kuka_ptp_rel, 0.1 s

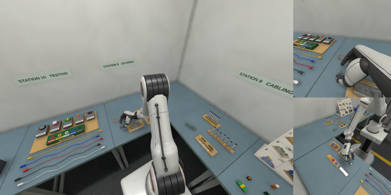R joints 17 33 125 -64 -49 92, 588 56 64, -1 60 -80, 100 3 1, 25, tips 21 34 176, 22 99 178, 9 61 106, -14 57 93, -31 56 84. Torso joints 540. Camera 16 115 837, 67 -37 -64, -48 -88 0

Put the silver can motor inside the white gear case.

PTP_REL {A1 -0.99, A2 -0.37, A3 1.33, A4 4.28, A5 1.11, A6 -2.67}
GRIP(24.9)
